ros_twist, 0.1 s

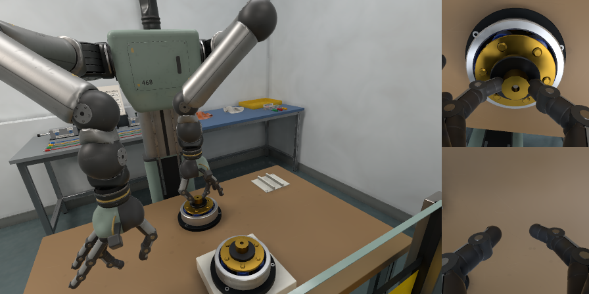R 562 -185 116, 0 0 -100, 4 -100 0, 29, tips 0 -24 145, 23 100 131, 0 23 146, -23 102 129. L 351 24 79, 1 0 -100, 15 -99 0, 23, tips 0 21 144, 23 -77 145, 0 -19 146, -23 -78 145. Base. Camera 981 -124 494, -87 33 -36, 38 92 -6

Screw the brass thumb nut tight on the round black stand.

right_twist: {linear: {x: 0.000, y: 0.000, z: 0.000}, angular: {x: 0.00, y: 0.00, z: 0.00}}
right_gripper: {position: 0.029}
right_thumb: {thumb_x: 0.000, thumb_y: 0.000, thumb_z: 0.000}
right_index: {index_x: 0.000, index_y: 0.000, index_z: 0.000}
right_middle: {middle_x: 0.000, middle_y: 0.000, middle_z: 0.000}
right_ring: {ring_x: 0.000, ring_y: 0.000, ring_z: 0.000}
left_twist: {linear: {x: 0.007, y: 0.003, z: -0.001}, angular: {x: 0.01, y: 0.05, z: -2.23}}
left_gripper: {position: 0.008}
left_thumb: {thumb_x: 0.000, thumb_y: 0.000, thumb_z: 0.000}
left_index: {index_x: 0.000, index_y: 0.000, index_z: 0.000}
left_middle: {middle_x: 0.000, middle_y: 0.000, middle_z: 0.000}
left_ring: {ring_x: 0.000, ring_y: 0.000, ring_z: 0.000}
cmd_vel: {linear: {x: 0.000, y: 0.000}, angular: {z: 0.00}}
